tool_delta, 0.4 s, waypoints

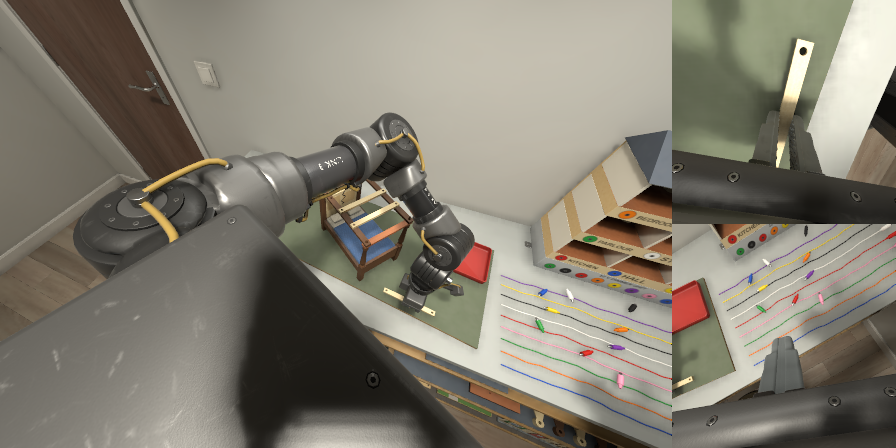R 538 436 -1, 37 82 44, 76 1 -65, 0. L 215 701 246, -1 100 0, -47 0 -88, 13. Base. Head 46 53. Camera 1532, 0 80 60, 100 0 0

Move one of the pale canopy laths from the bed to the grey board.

R500500500500500500501 L500500507500500500517 B500500500
